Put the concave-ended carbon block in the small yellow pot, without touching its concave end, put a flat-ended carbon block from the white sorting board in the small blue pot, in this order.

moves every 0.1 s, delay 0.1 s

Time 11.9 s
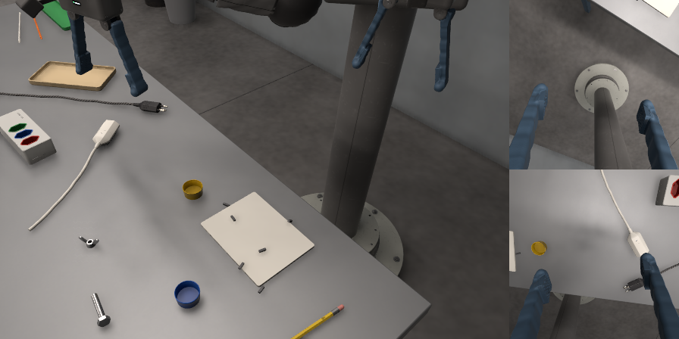C543 R437599411500600500415500553124e516560413 L562590402500600500415500552124e645522396

hold
Re503491499
Re507477497
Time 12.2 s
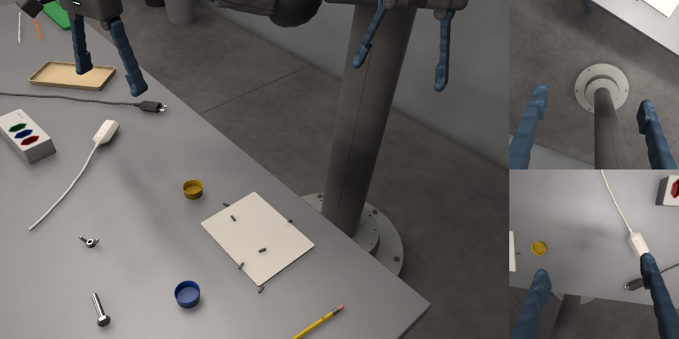C543 R437599411500600500415500553124e516560413 L562590402500600500415500552124e645522396

Re510462496
Re511453496
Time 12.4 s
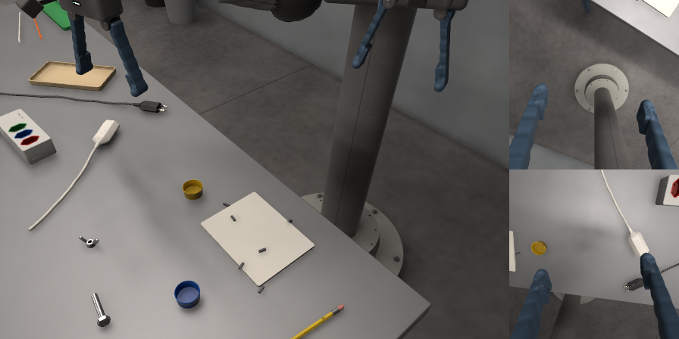C543 R436599411500600500415500553124e517557413 L562590402500600500415500552124e645522396

Re510448498
Re507445501
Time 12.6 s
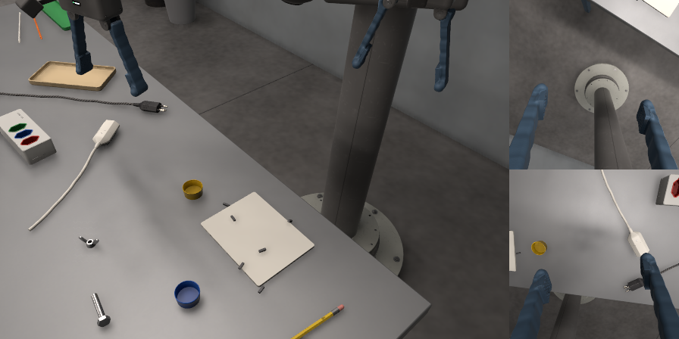C543 R437599411501600500415501553124e518550412 L562590402500600500415500552124e645522396

Re505443504
Re502442507
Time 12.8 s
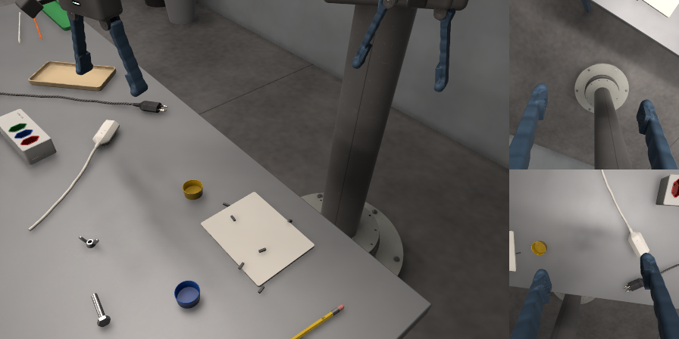C543 R436599411501600500415501553124e519541412 L562590402500600500415500552124e645522396

Re498442510
R500499500e495442514
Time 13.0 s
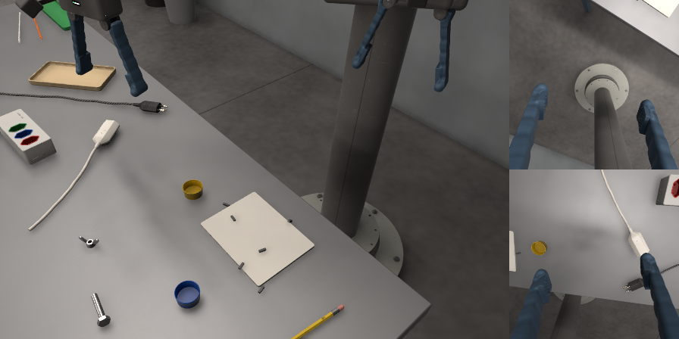C543 R436599411501600500415501553124e520532413 L562590402500600500415500552124e645522396

Re491442517
R500499500500500500460e487443520
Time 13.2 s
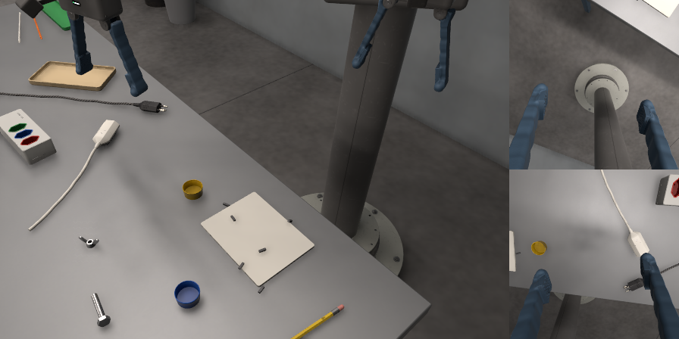C543 R436599411500600500415500553124e519522415 L562590402500600500415500552124e645522396

R504501496500498500460e491455518 L503500500
R510504492500495500460e499473511 L508500499
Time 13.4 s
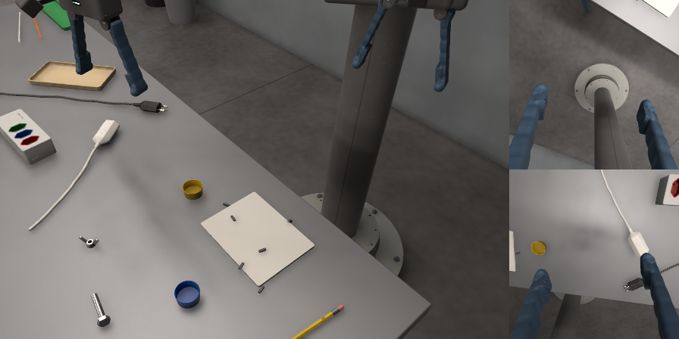C543 R436599412501600500415501553124e517513418 L562590402500600500415500552124e645522396

R521509484499489500460e512489504 L518500497
R533514476499483500460e523498500 L529500495
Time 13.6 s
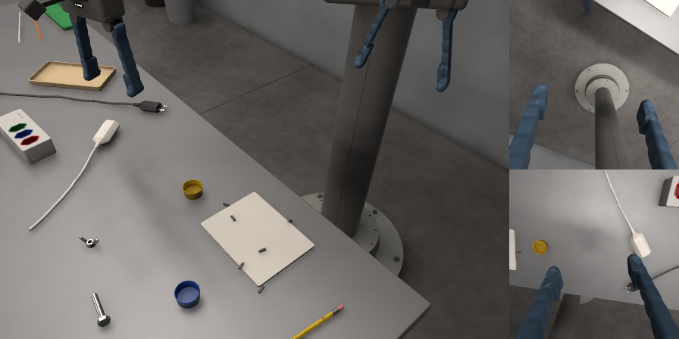C543 R438600410501600500414501550084e516507420 L563590402500600500415500552124e646522396

R544520469498477499460e531503498 L540500493
R553525463498473499460e535506498 L547500492
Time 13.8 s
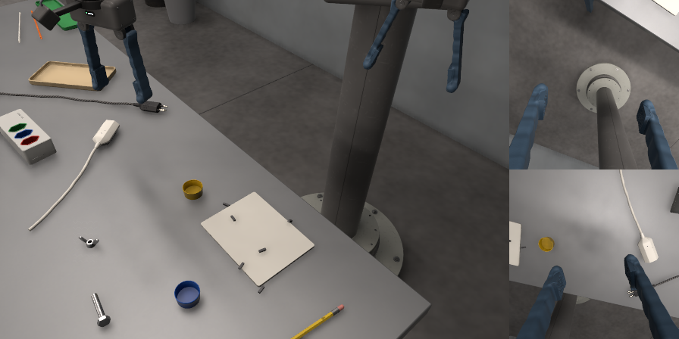C543 R444602406501600499409501541084e519506420 L568590401500600500415500553124e650522397

R558528459497470499460e537508498 L552500492
R560530458497469499460e537509499 L553500492
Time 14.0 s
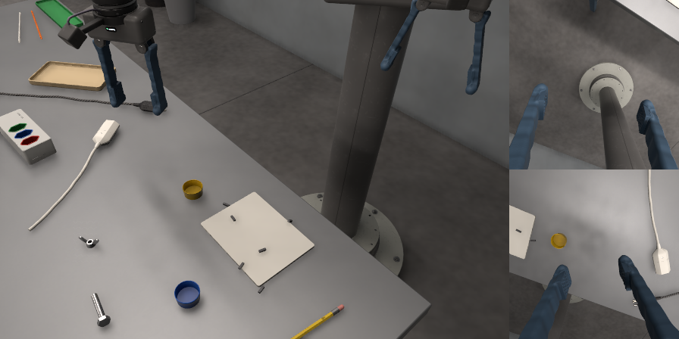C543 R452606400501600498404502527055e524507420 L576590400499600500415500553124e657522398

R561531458496469500466e534510500 L552500492
R560533458496469500500e525504502 L549500493
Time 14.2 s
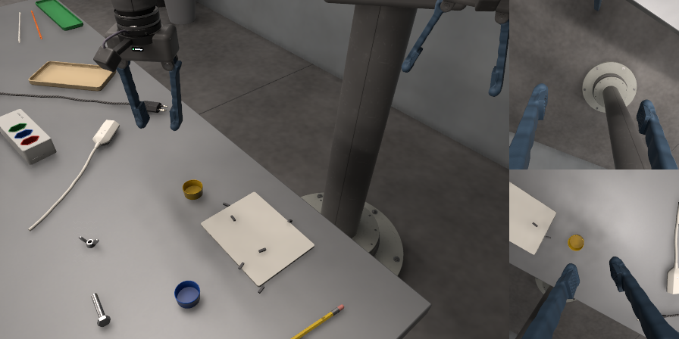C543 R462611393502600497400503509044e530509420 L584590399499600500415499553124e666522400

R560534458496469500500e514498503 L541500494
R559536459496469500500e507498502 L531500496
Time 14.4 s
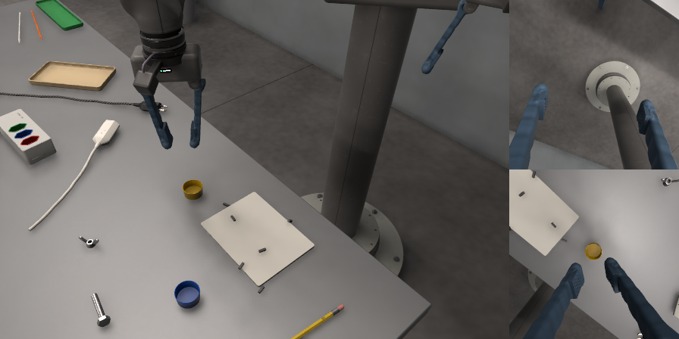C543 R472616386503600495400502492018e535510420 L592590397499600500415499553124e674522403

R555538462496470500500e503503499 L519500497
R549539465496472500500
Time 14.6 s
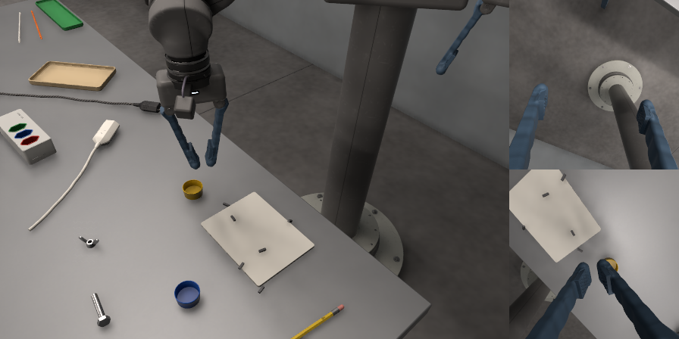C543 R481622380504600494403502474010e537510420 L597590397499600500415499553124e680523405

R537536473496476500500
R525531482497482500500
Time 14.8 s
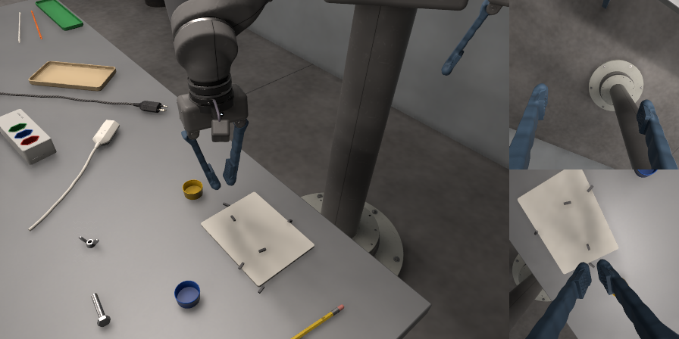C543 R489629374505600493409501460010e537511420 L599590397500600500415500552124e682523406

R513522491498489500500
R506512496
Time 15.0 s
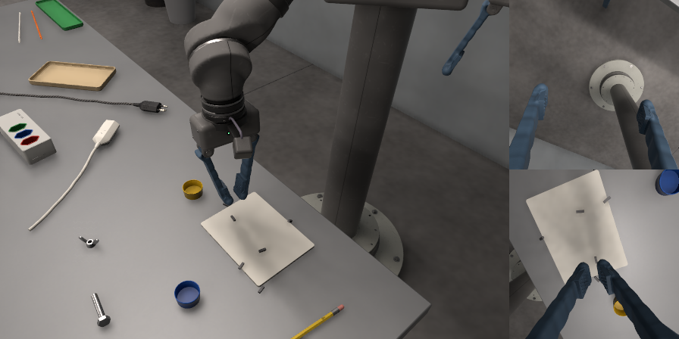C543 R493635371505600492414501449010e538515418 L599590397500600500415500552124e682523406

R502505499499498500500
hold
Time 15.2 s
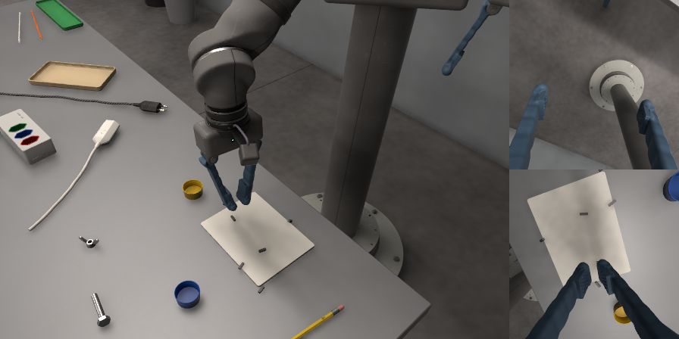C543 R494636371505600492414500448010e538516418 L599590397500600500415500552124e682523406

hold
hold
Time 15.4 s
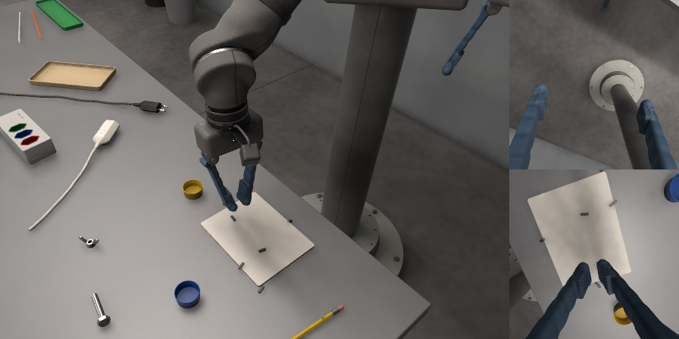C543 R494636371505599491415500448010e538516418 L599590397500600500415500552124e682523406

R499508498
R498516497
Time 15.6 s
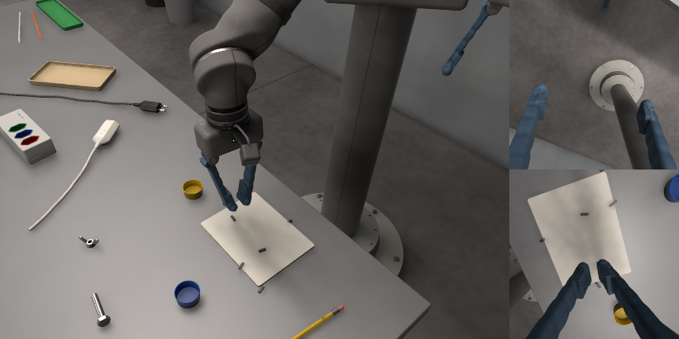C543 R494636371505599491415500448010e538516418 L599590397500600500415500552124e682523406

R498524497500499500500
R498526497
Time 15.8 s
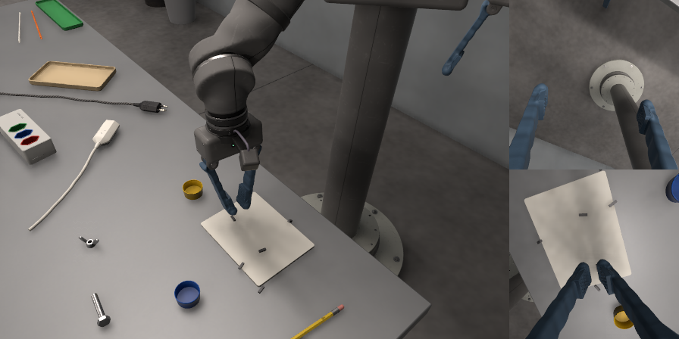C543 R494639370506599491415500448010e537518417 L599590397500600500415500552124e682523406

R499524499
R499520499
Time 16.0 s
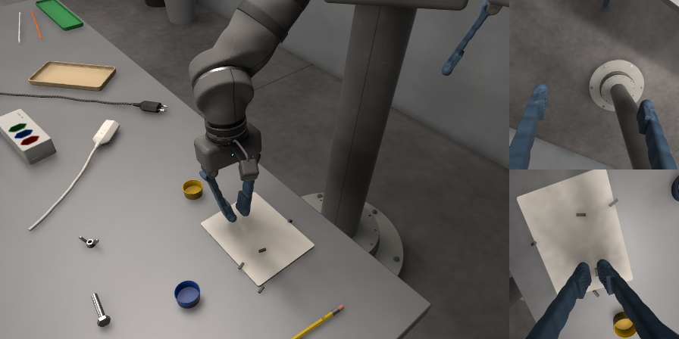C543 R493643370506599492415500447010e536521416 L599590397500600500415500552124e682523406

R500515500
R500511499
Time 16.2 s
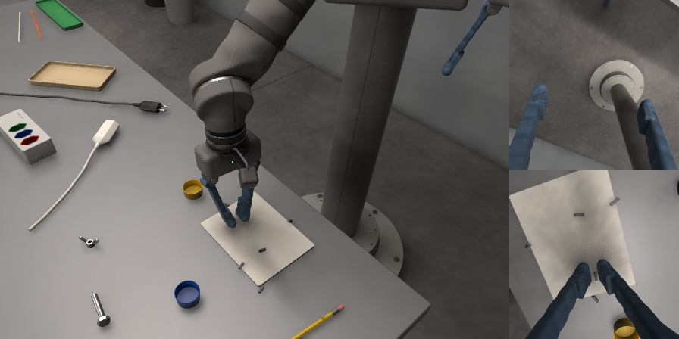C543 R493647370506599491415500447010e535524415 L599590397500600500415500552124e682523406

R500507500
hold
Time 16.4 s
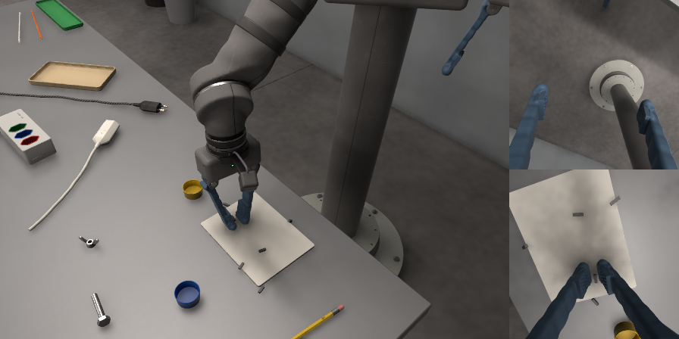C543 R493647370505599491415500447010e535525415 L599590397500600500415500552124e682523406

hold
R500505500500500500495
R500506500500500500495 L500500500
R500506500500500500495
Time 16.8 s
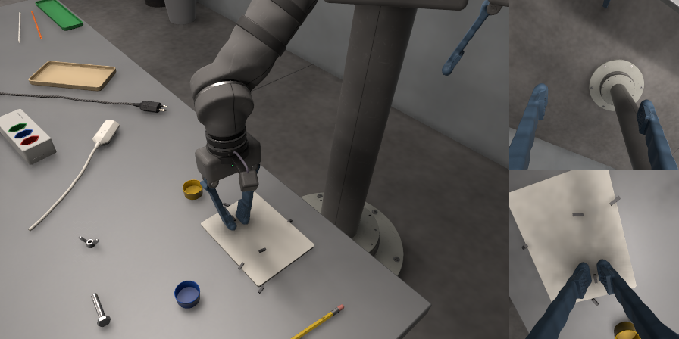C543 R493647370505599491415500447010e535525415 L599590397500600500415500552124e682523406

hold
hold
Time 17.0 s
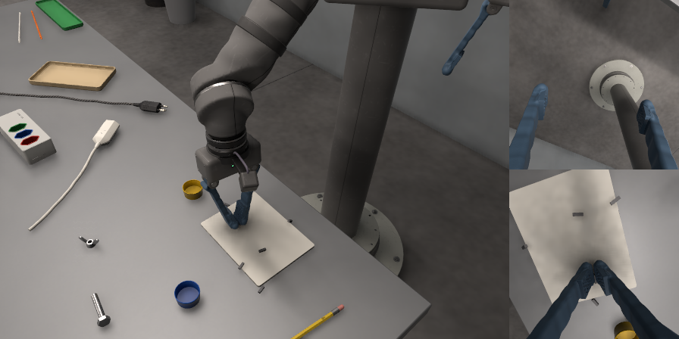C543 R493648370505599491415500447000e535525415 L599590397500600500415500552124e682523406

hold
hold
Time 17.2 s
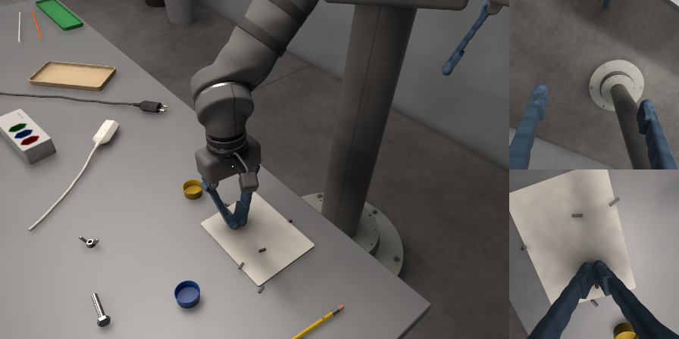C543 R493648369505599491415500447000e535525415 L599590397500600500415500552124e682523406

hold
hold
R500500501
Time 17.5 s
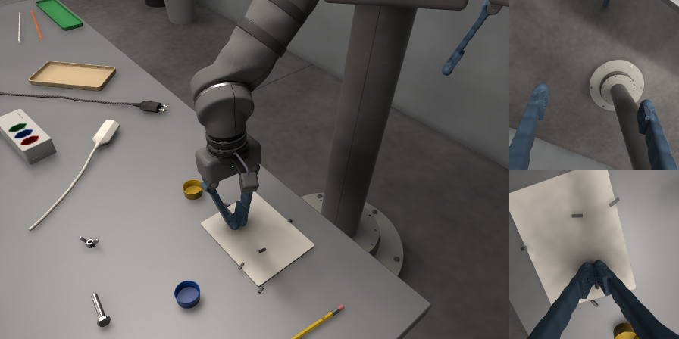C543 R493648369505599491415500447000e535525415 L599590397500600500415500552124e682522406

R500496502
R500492501
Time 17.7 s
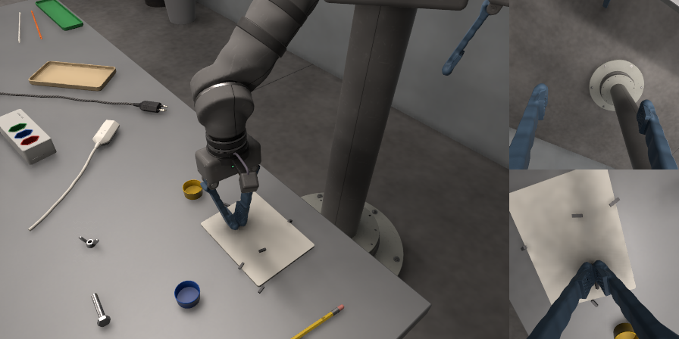C543 R493648370505599491415500447000e535525415 L599590397500600500415500552124e682522406

R500489500
R500488500
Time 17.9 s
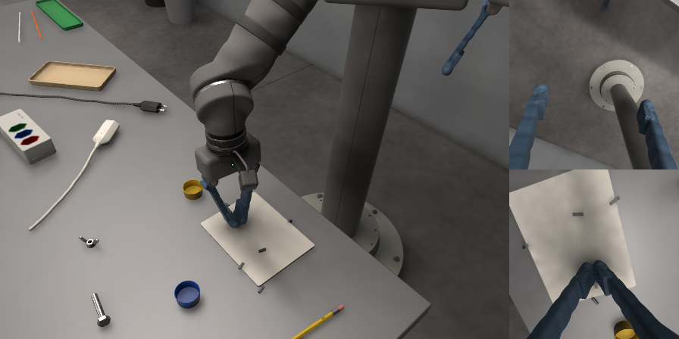C543 R493646370505599491415500447000e536524415 L599590397500600500415500552124e682522406

R500491500
R500494500
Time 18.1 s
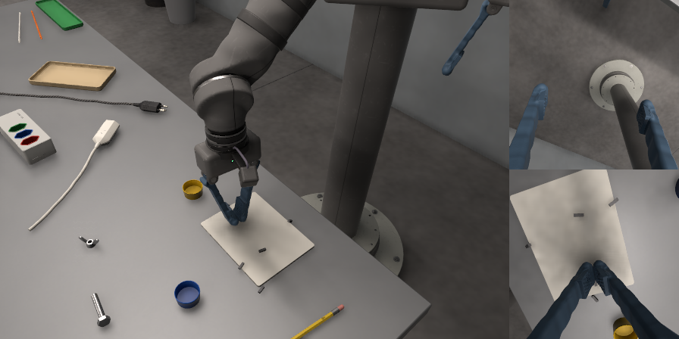C543 R493645370505599491415500447000e536523416 L599590397500600500415500552124e682522406

hold
hold
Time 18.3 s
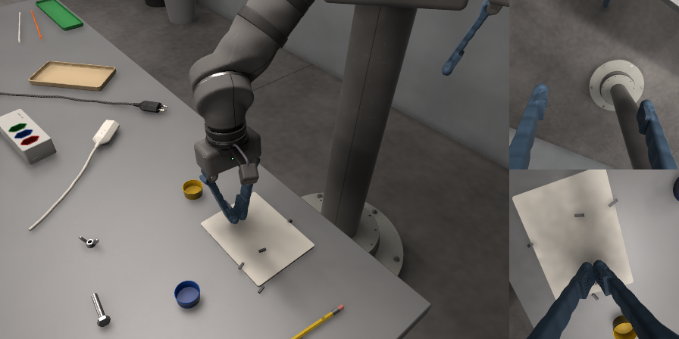C543 R493644370505599491415500447000e536523416 L599590397500600500415500552124e682522406

R500499500500500500510
R500497500
R500496500
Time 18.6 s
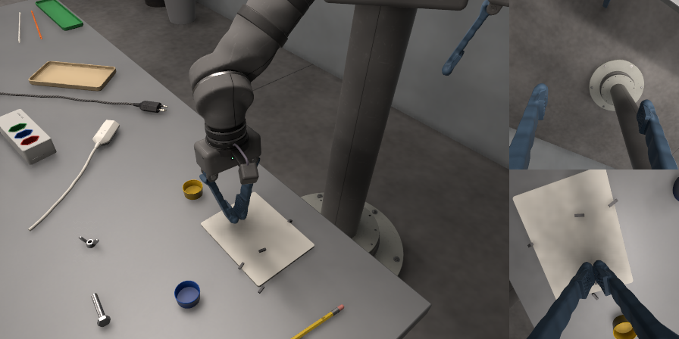C543 R493644370505599491415500447000e536522416 L599590397500600500415500552124e682522406

R500496500
R500497500
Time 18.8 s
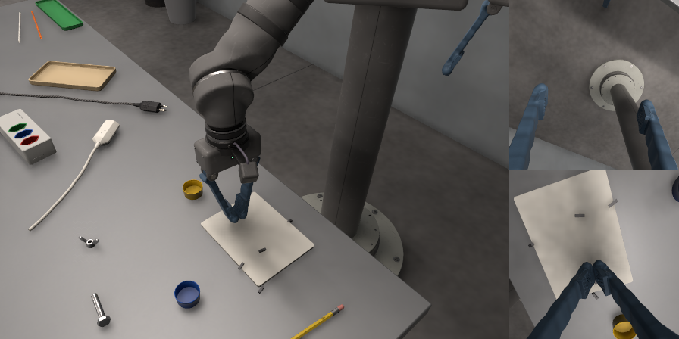C543 R493643370505599491415500447004e536522416 L599590397500600500415500552124e682522406

hold
hold
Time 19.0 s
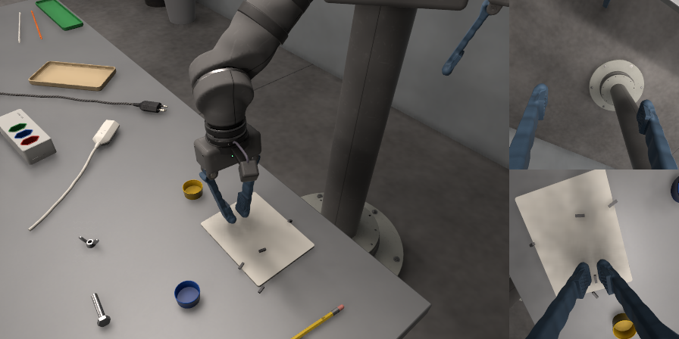C543 R493642370505599491415500447010e537521416 L599590397500600500415500552124e682522406

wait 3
R498504504
R497508508
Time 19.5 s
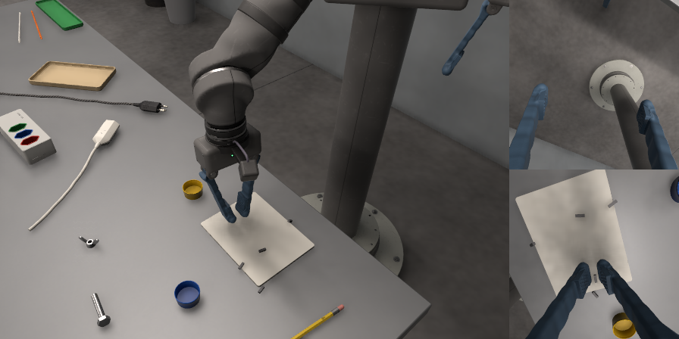C543 R493642370505599491415500447010e537521416 L599590397500600500415500552124e682522406

R497512508
R498514506
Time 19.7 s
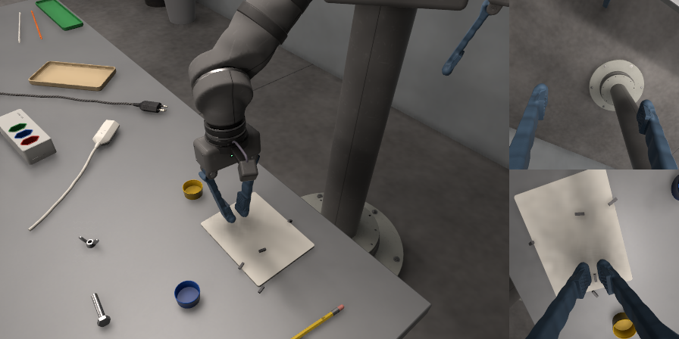C543 R493643371505599491415500447010e536522416 L599590397500600500415500552124e682522406

R499513503
R499510501
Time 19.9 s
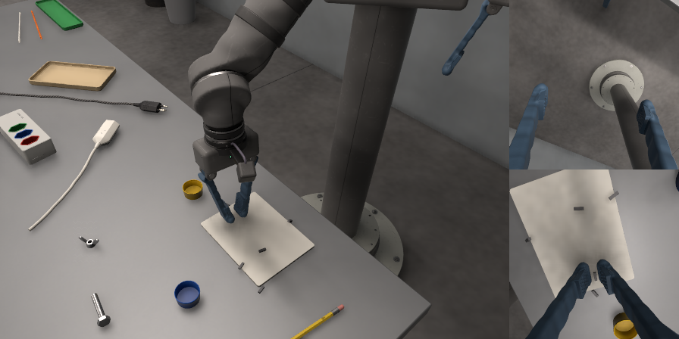C543 R492645372505599491415500447010e536523416 L599590397500600500415500552124e682523406

R500506500
hold
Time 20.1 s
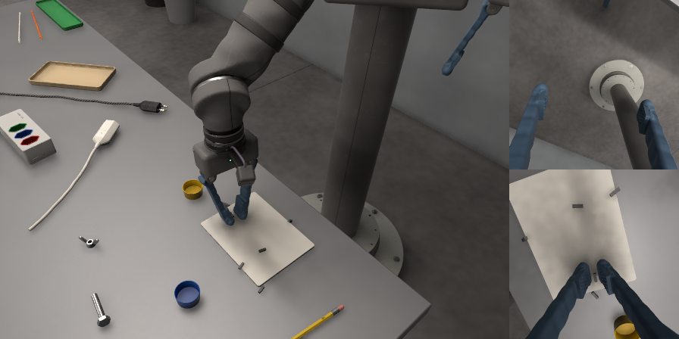C543 R492647372505599491415500447010e535524415 L599590397500600500415500552124e682523406

hold
R500504500500500500495
R500505500500500500495
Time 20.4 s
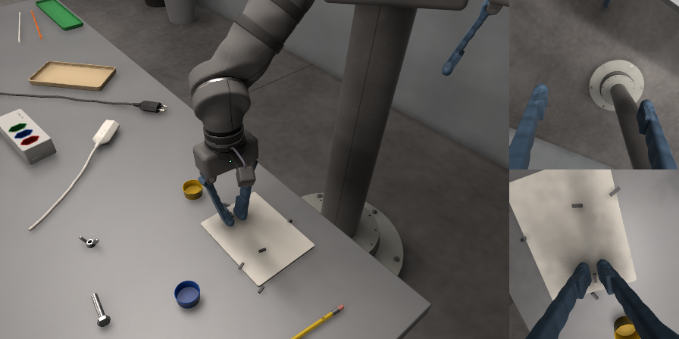C543 R492647372505599491415500447010e535524415 L599590397500600500415500552124e682523406

R500505500500500500495
hold
hold
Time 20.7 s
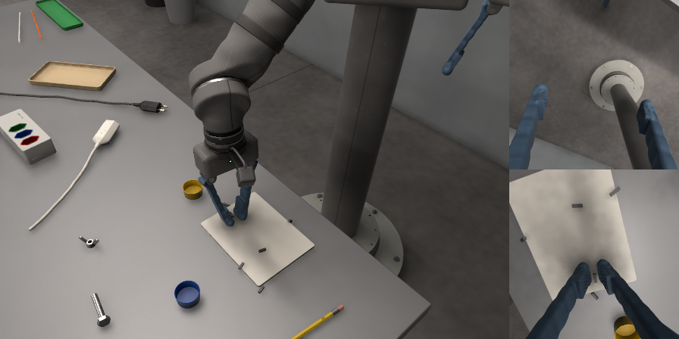C543 R492647372505599491415500447008e535524415 L599590397500600500415500552124e682522406

R501504500
hold
hold
